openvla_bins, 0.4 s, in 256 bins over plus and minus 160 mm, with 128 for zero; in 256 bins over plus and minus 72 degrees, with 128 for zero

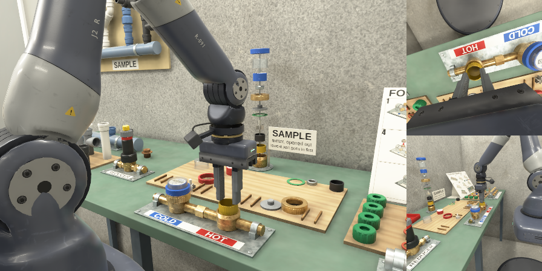R 53 126 611, 4 97 22, -81 -10 58, 28. Base. Camera 340, -4 -97 -23

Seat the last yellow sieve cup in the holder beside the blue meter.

128 130 129 128 128 128 53 128 128 128
